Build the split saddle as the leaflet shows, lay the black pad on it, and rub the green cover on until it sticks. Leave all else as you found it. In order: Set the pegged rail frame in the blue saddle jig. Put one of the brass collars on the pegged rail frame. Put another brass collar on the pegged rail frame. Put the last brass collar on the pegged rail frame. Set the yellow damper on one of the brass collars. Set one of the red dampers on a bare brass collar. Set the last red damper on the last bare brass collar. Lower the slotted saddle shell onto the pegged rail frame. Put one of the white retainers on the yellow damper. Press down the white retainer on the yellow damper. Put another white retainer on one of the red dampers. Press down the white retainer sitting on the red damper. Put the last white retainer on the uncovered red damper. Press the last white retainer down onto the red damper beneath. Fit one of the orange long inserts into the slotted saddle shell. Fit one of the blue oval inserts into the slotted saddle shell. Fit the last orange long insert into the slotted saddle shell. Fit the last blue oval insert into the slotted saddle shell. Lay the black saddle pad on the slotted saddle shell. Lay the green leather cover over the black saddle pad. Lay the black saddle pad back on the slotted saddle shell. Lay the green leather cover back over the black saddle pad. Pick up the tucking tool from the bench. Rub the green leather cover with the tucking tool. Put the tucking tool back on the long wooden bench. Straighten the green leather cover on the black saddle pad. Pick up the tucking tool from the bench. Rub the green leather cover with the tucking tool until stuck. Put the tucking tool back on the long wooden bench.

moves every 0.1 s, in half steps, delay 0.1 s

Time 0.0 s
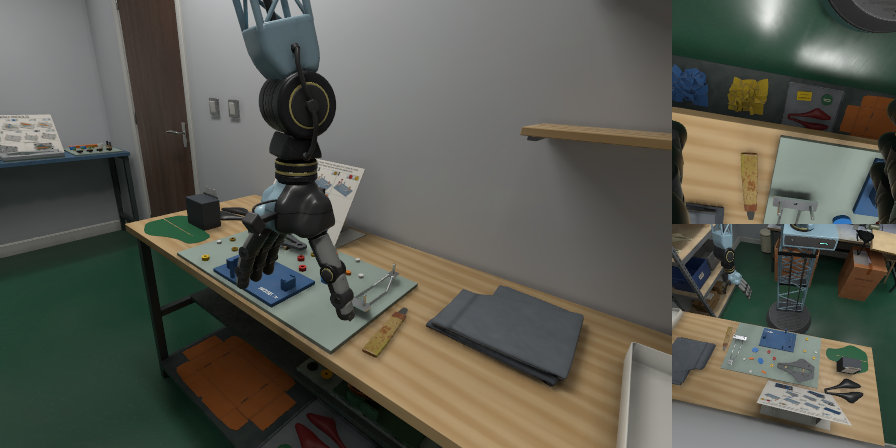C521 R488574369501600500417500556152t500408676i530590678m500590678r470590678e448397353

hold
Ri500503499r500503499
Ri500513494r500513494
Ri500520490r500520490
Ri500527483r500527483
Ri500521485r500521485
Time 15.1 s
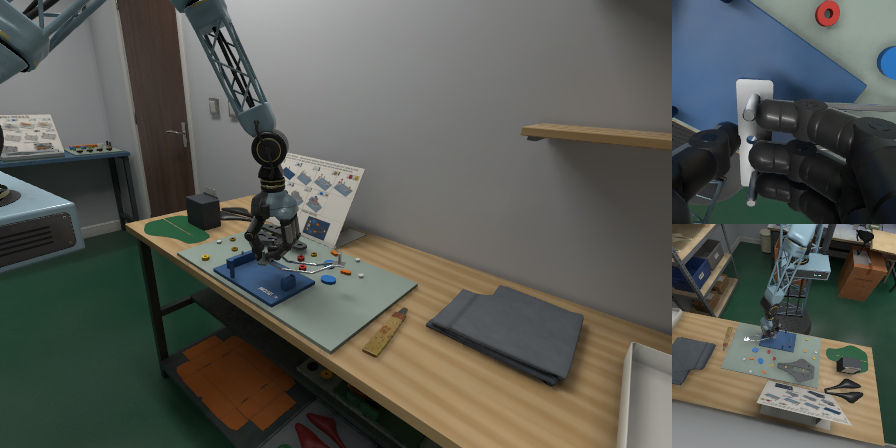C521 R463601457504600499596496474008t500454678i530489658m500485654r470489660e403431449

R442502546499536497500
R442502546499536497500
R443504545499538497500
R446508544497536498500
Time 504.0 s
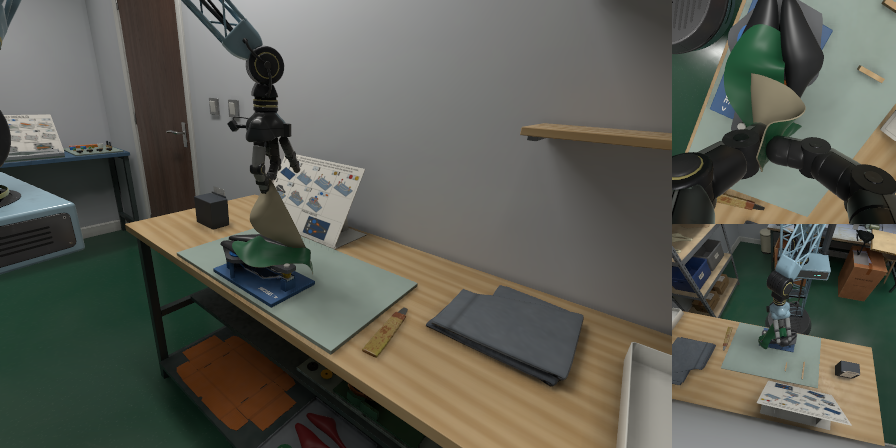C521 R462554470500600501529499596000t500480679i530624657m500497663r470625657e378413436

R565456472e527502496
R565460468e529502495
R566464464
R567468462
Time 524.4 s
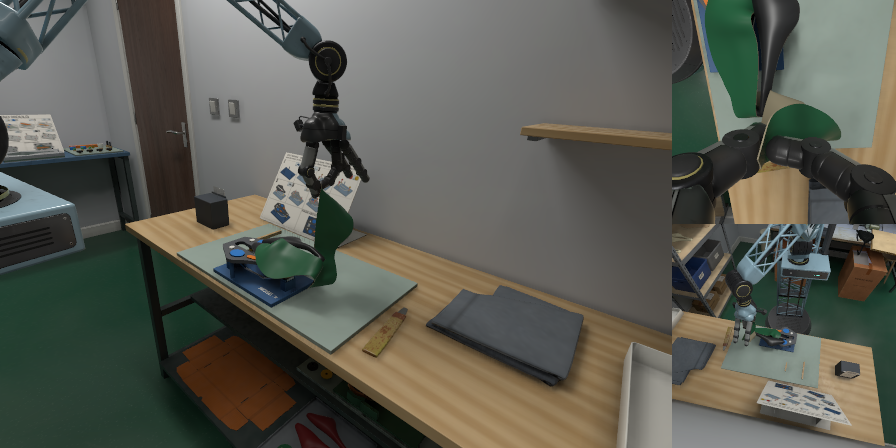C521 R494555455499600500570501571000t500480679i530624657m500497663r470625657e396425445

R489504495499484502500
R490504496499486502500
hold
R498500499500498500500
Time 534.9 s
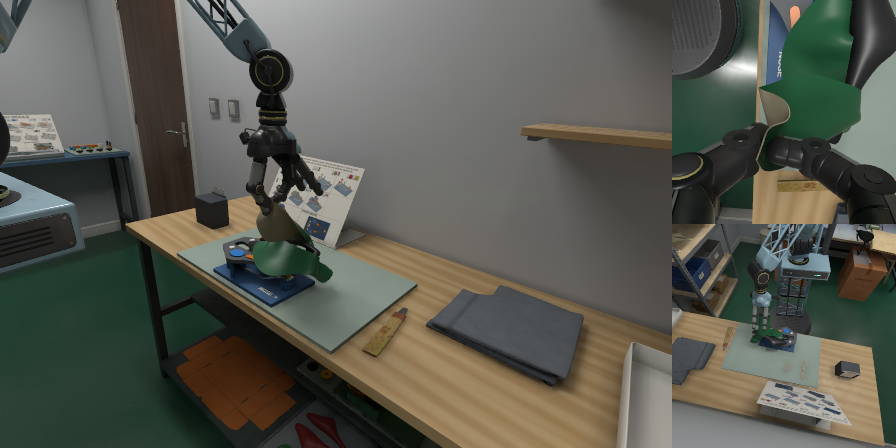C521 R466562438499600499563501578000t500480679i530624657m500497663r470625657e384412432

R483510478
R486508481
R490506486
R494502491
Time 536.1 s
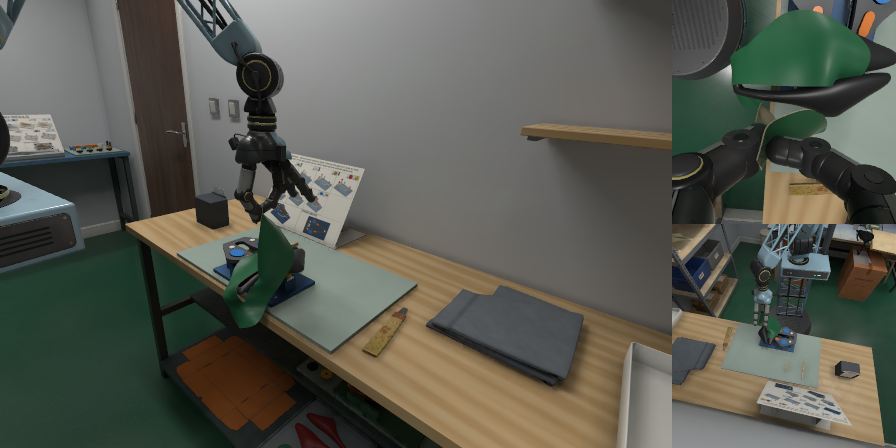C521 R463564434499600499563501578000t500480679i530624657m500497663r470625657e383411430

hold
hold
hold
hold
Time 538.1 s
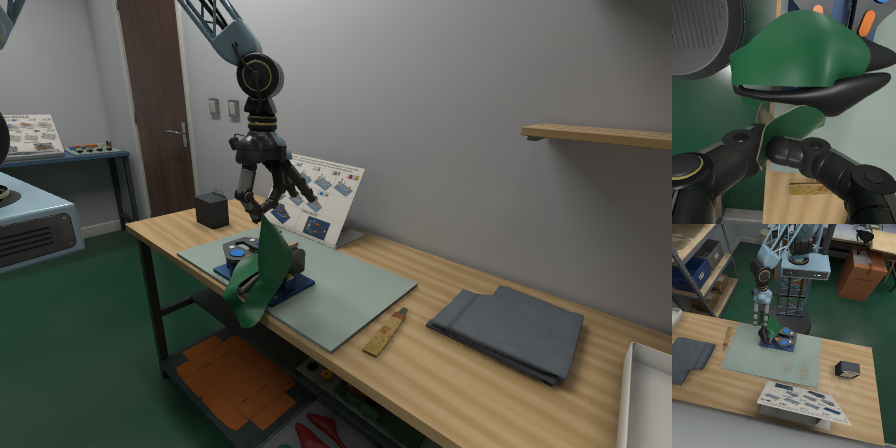C521 R464563433499600499563501578000t500480679i530624657m500497663r470625657e384411430

R518492495
R519494496
R522492495
R527490496e510506506
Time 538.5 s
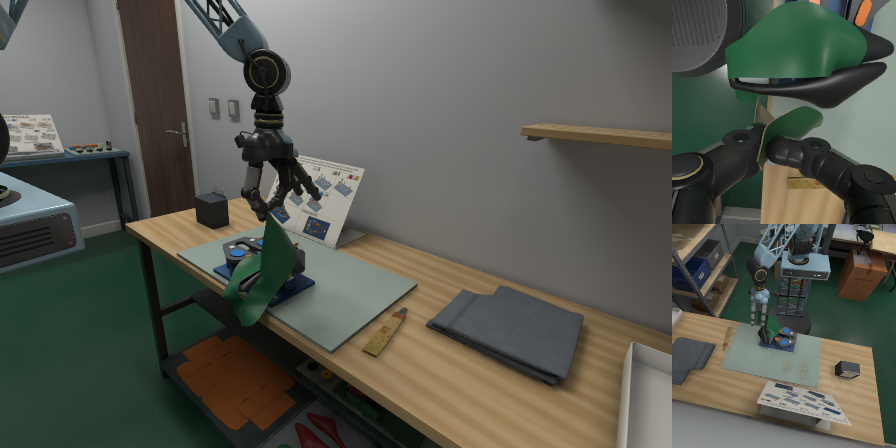C521 R468562432499600499563501578000t500480679i530624657m500497663r470625657e386411430

R529490495e511508509
R534490495
R536492495
R540494492
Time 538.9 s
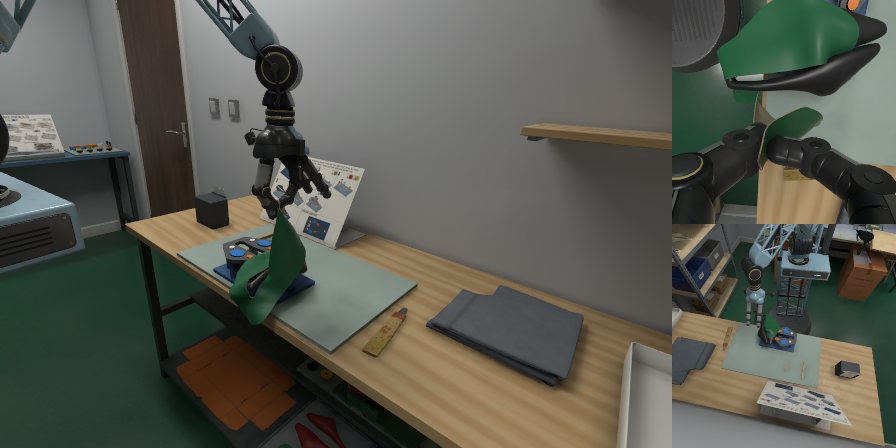C521 R474560431499600499563501578000t500480679i530624657m500497663r470625657e390413432

R544494495
R545496496
R548500495
R549504498
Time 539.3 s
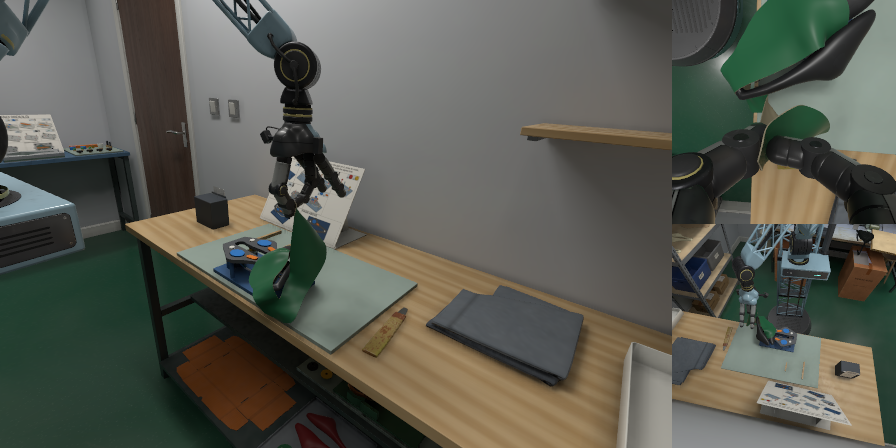C521 R484559430499600499563501578000t500480679i530624657m500497663r470625657e396416433

R548504499e534524517
R547506501
R546506503
R544506505
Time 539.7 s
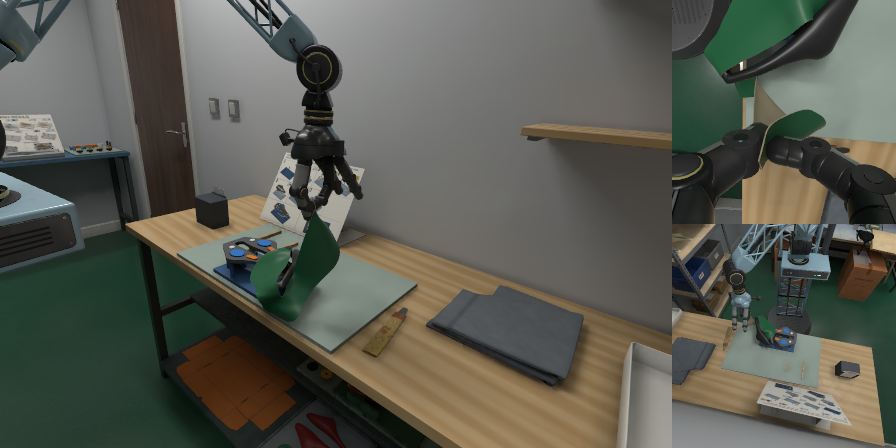C521 R494560430499600499563502578000t500480679i530624657m500497663r470625657e404421437

R541506507
R533508507
R531506508
R529506507
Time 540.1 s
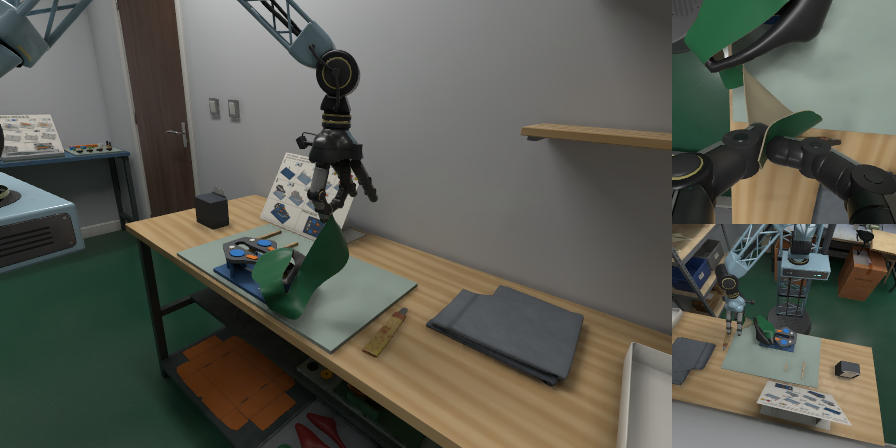C521 R503562431499600499563502578000t500480679i530624657m500497663r470625657e410425438

R525506506
R522504507
R518504505
R517504506
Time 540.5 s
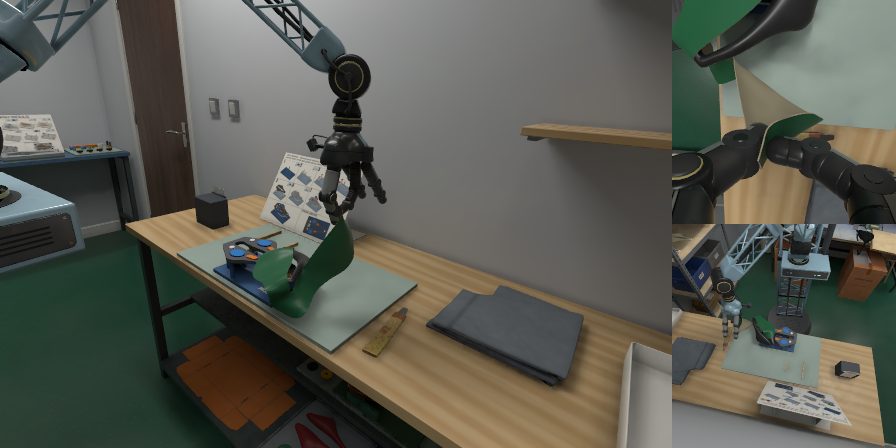C521 R508563433499600499563501578000t500480679i530624657m500497663r470625657e413428440

R516504505
hold
hold
R500498500
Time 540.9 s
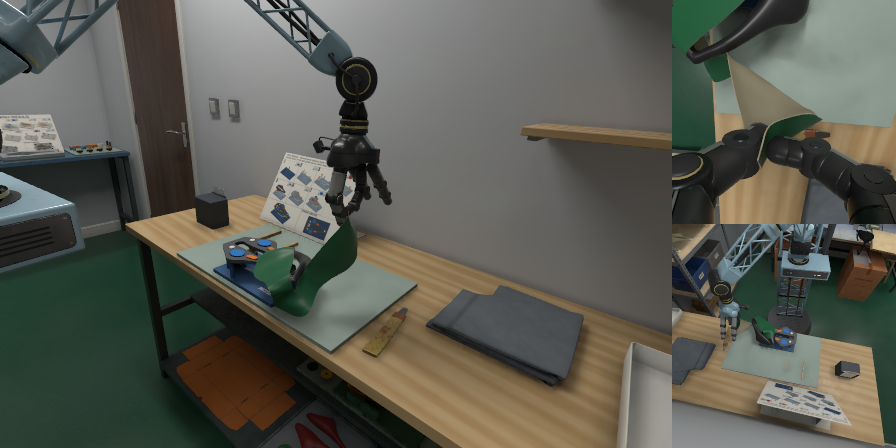C521 R510563433499600499563501578000t500480679i530624657m500497663r470625657e415430440

hold
hold
R502500501
R508502503e505508508
R516502505e509514508
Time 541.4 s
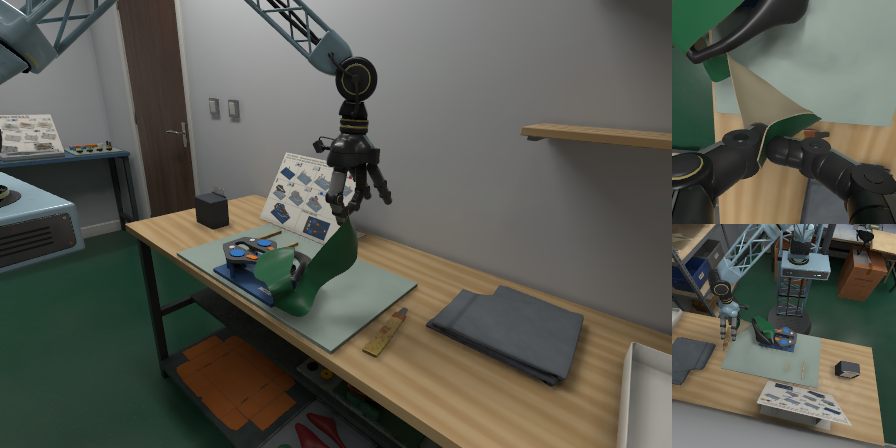C521 R511563434499600499563501578000t500480679i530624657m500497663r470625657e415430440

R520504506e513514506
R521504504500498500500e515514502
R525504506e517514504
R525504509e518516505
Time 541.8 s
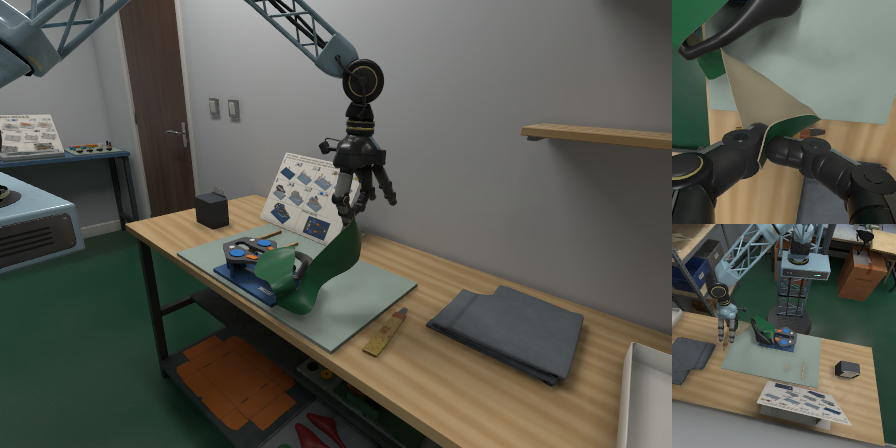C521 R515564435499600499562501578000t500480679i530624657m500497663r470625657e418433442

R529506511e520518506
R533506511501498498500e523522505
R539508513
R541510514500498500500
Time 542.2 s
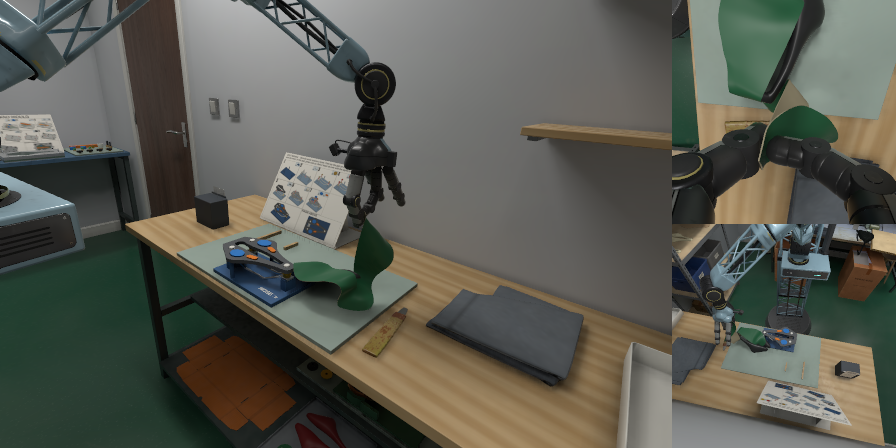C521 R522565437500600499562501579000t500480679i530624657m500497663r470625657e423438443

R541510517500496500500
R545510519
R545510522501496498500
R546514524501494498500
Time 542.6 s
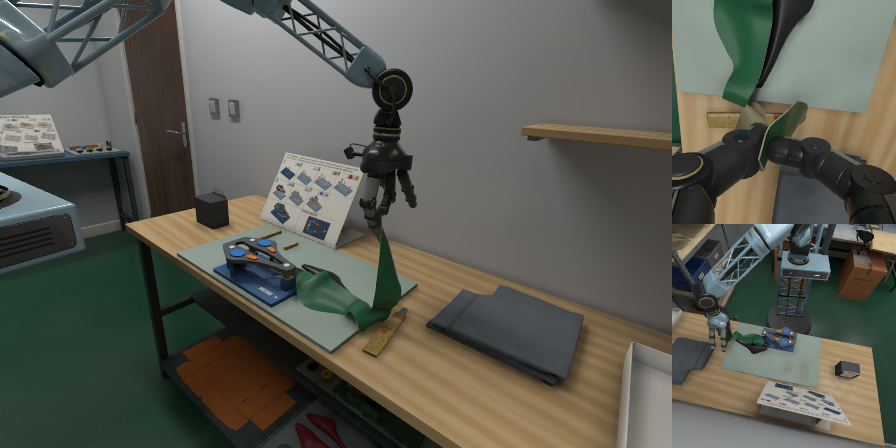C521 R531567441499600499560501580000t500480679i530624657m500497663r470625657e430445444

R544514528500494500500
R543514530500494500500
R541514528501494498500e529538507
R537514531503494499500e526538507
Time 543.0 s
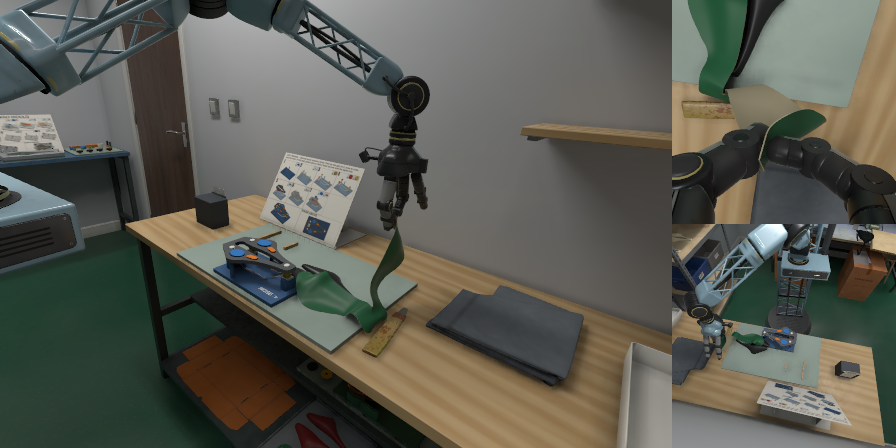C521 R541571447499600498556502583000t500480679i530624657m500497663r470625657e437453445

R533514530501494498500
R529512528501494498500
R525512528
R523510527501496498500
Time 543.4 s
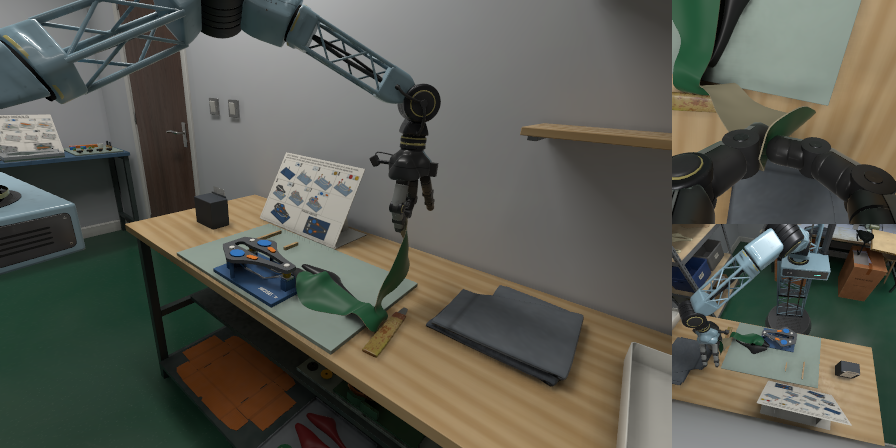C521 R548573453499600499553501585000t500480679i530624657m500497663r470625657e442461446

R520510525500496500500
R518508521500496500500
R515508517
R513506517501496498500
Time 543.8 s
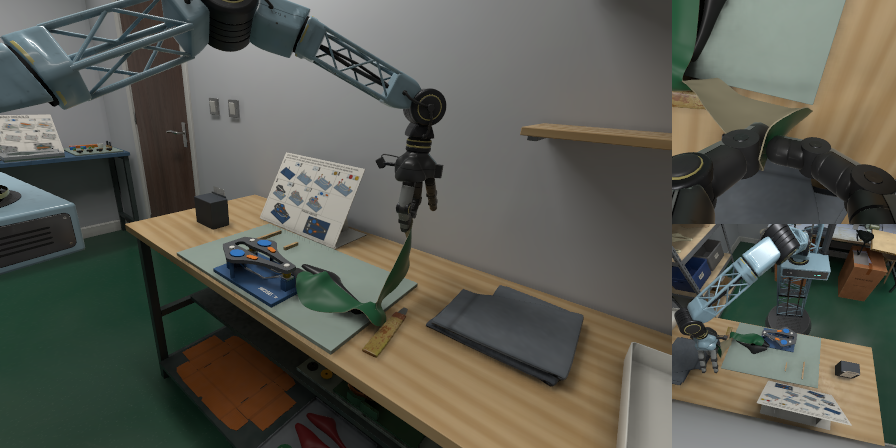C521 R552576458499600499550502586000t500480679i530624657m500497663r470625657e445466446

R509506515
R510506514
R506504509502498501500
hold
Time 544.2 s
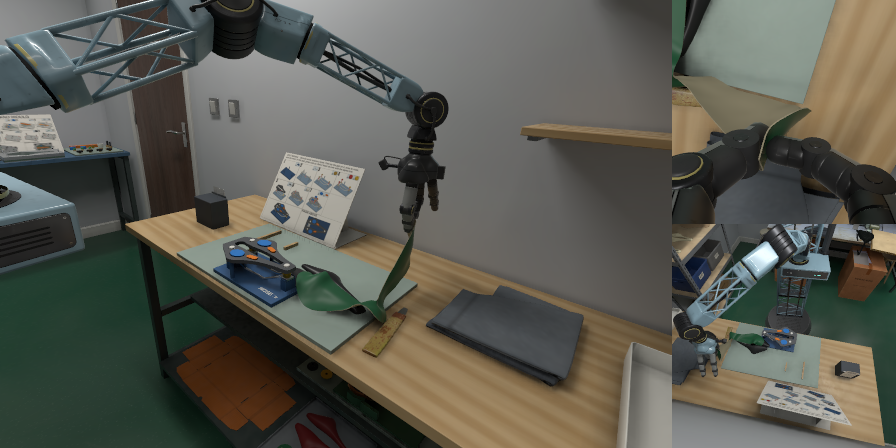C521 R554577462500600499549501587000t500480679i530624657m500497663r470625657e447469446

hold
hold
hold
hold
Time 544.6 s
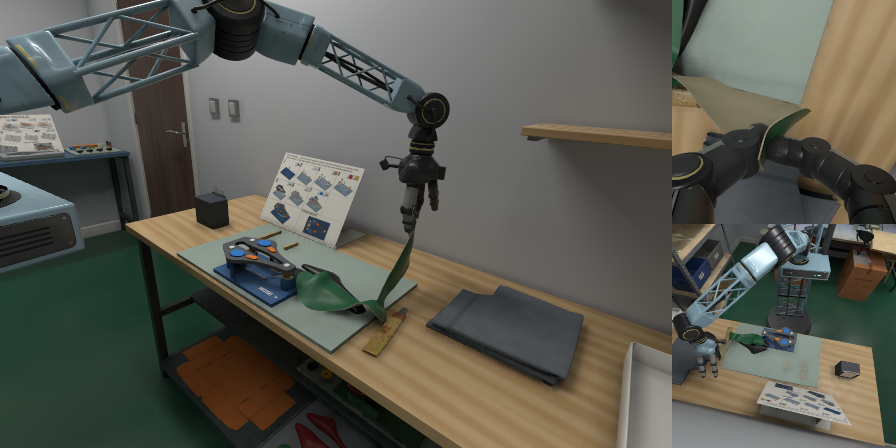C521 R554577462499600499548501588000t500480679i530624657m500497663r470625657e447469445

hold
hold
hold
hold
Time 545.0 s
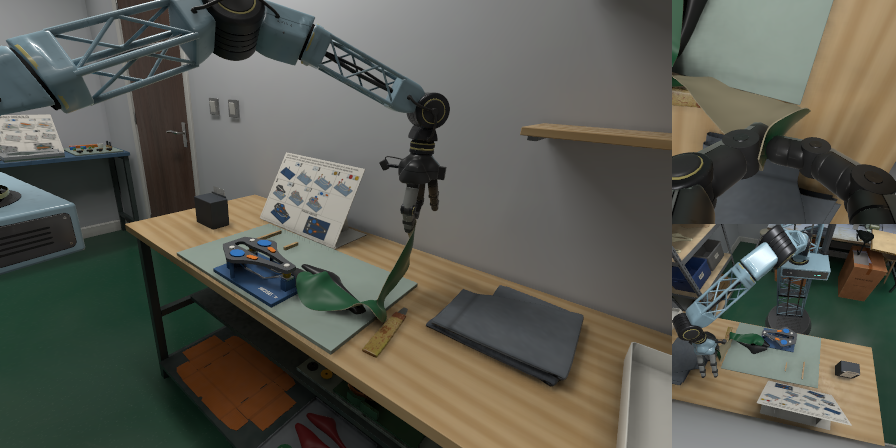C521 R554577462499600500548501588000t500480679i530624657m500497663r470625657e447469445

hold
R497508505500506500500
R494516510501510498500
R491520514501512498500
R490520515501512498500
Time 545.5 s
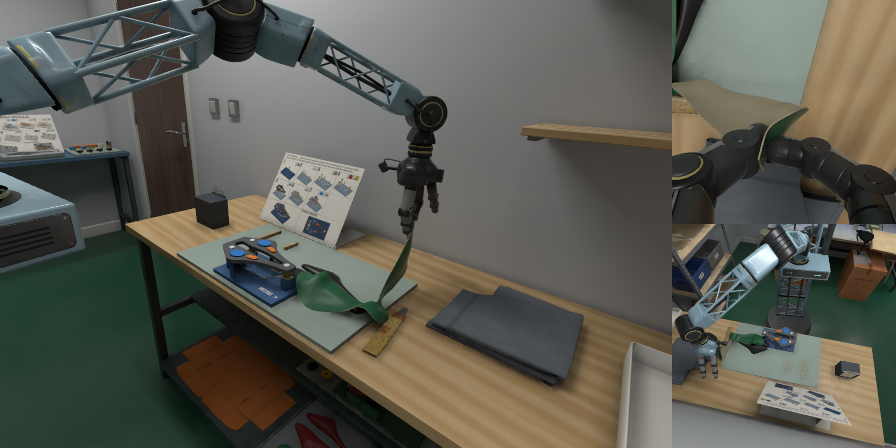C521 R553580463500600500553500585000t500480679i530624657m500497663r470625657e446469447

R488524519501514498500
R485528519501516498500e489514521
R483532520501518498500e488516523
R481534523504518498500e486512522
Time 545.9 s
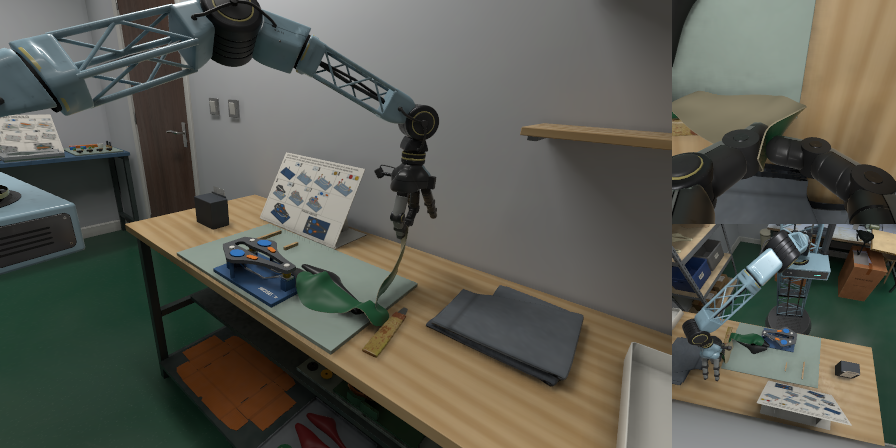C521 R551586468501600501563499577000t500480679i530624657m500497663r470625657e444472451

R477538525504520498500
R472540525502520497500
R465544525503518495500
R461546525503518495500
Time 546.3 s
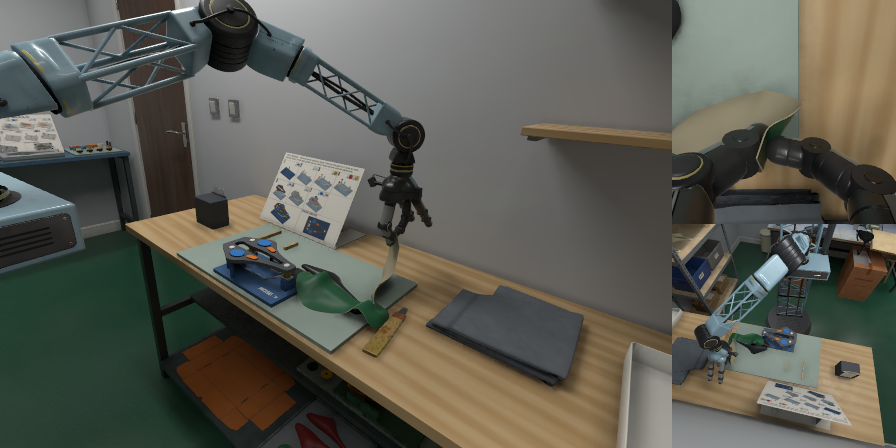C521 R545595473503600503574495567000t500480679i530624657m500497663r470625657e440474456

R452544524506516494500
R447544523506514494500
R441540519504510493500
R440536516505508492500e456482524
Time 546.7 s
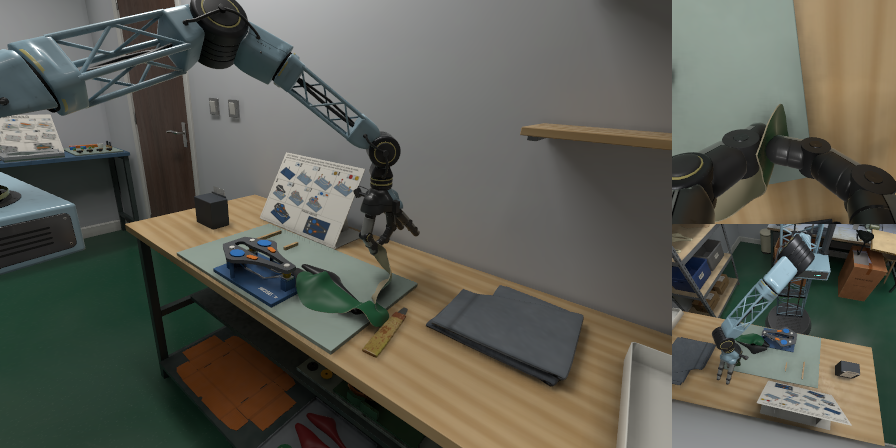C521 R534604478508599506580490559000t500480679i530624657m500497663r470625657e432471461

R438530513505508492500
R436526507505506492500
R440522505505504492500
R445518501504504493500
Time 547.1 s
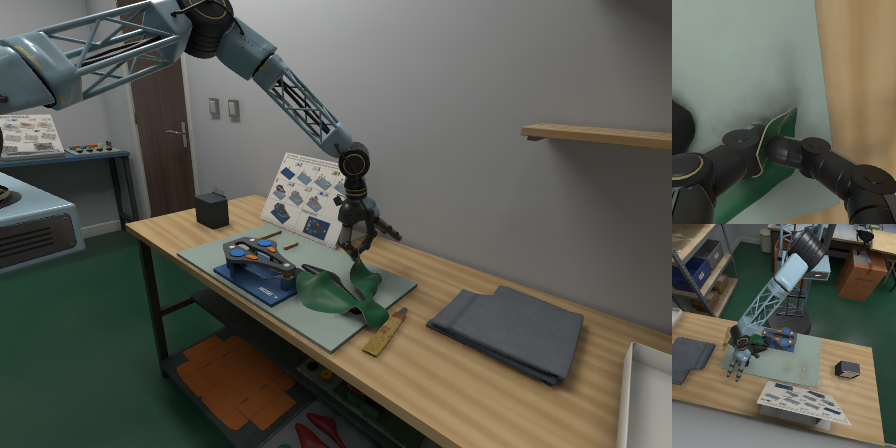C521 R521610480515598510582482554000t500480679i530624657m500497663r470625657e424465464

R448514496503502495500
R453512492503500495500
R460508491503498495500
R466508490502498497500e495478490
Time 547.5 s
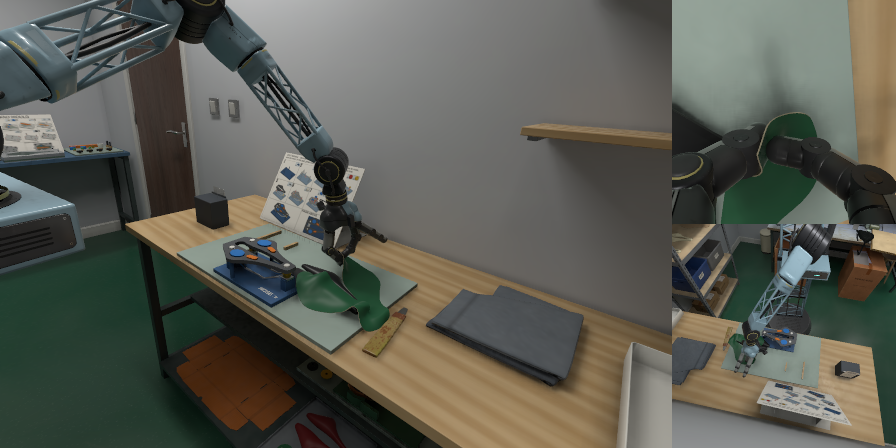C521 R511613479520597513581477553000t500480679i530624657m500497663r470625657e421459461

R470506491e499482490
R475506491501498498500e504482486
R478506491504498498500e505482484
R480504490e505484484
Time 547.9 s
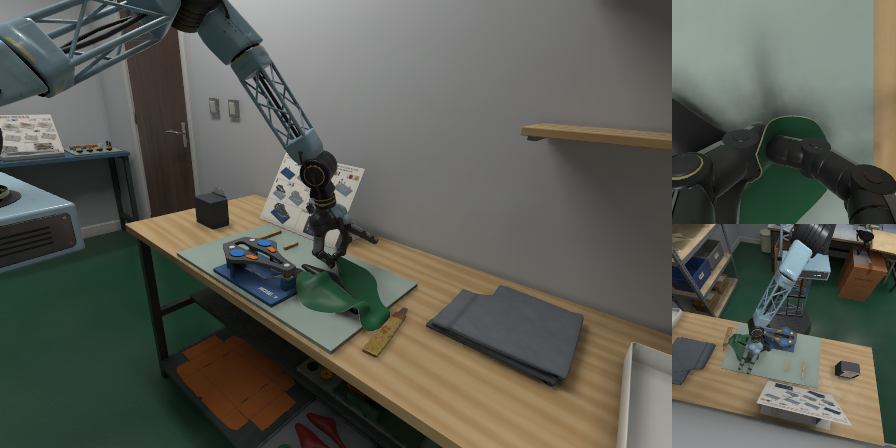C521 R505614477521597514580474554000t500480679i530624657m500497663r470625657e422455459

R487500494
R495500497
hold
hold
hold
